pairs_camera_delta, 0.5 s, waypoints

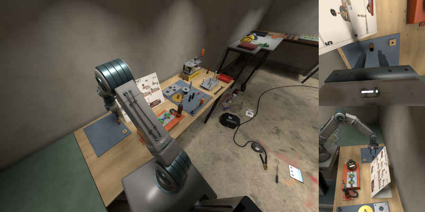R -327 60 806, 1 68 73, 60 58 -55, 35. Base. Camera 765, 0 -68 -73

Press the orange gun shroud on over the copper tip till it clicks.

position x=-8 y=+16 z=+13 rotation rx=+0.1 ry=-1.3 rz=-0.7 | base forward=+0 left=+0 turn_left=+0.0
